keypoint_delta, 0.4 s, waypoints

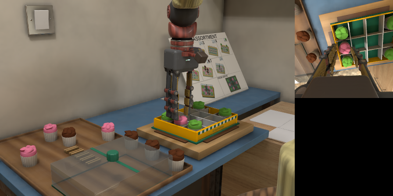R 94 293 889, 0 100 0, 81 0 59, 44. Camera 393, 0 28 96, 100 0 0

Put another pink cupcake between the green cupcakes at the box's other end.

R345483506493499496506500505
